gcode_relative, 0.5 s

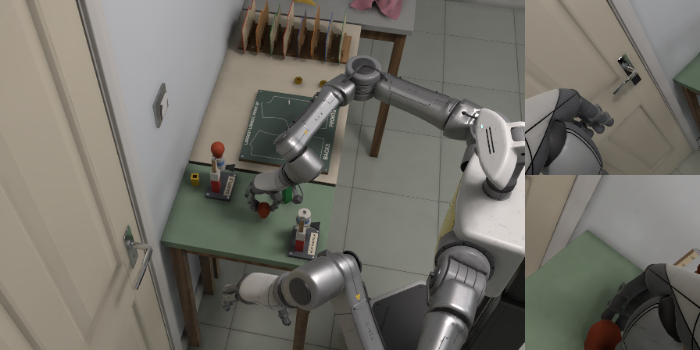R 626 55 53, 1 0 -100, 99 17 1, 31, tips 15 27 134, 27 74 136, 6 73 135, -11 44 68. L 454 500 374, 0 0 -100, -100 0 0, 104, tips 9 10 133, 25 -112 135, 6 -113 135, -11 -113 131. Base. Camera 234 1039 1566, 23 -57 -79, -92 -38 1

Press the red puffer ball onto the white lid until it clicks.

T1 G91 G1 X-47.8 Y8.5 Z95.3 A1.0 B0.4 C0.0 S15.4
T1 M100 (index) -0.8 -1.5 -0.3
T1 M100 (ring) 0.0 1.0 -4.0
T2 G91 G1 X-0.3 Y0.1 Z0.1
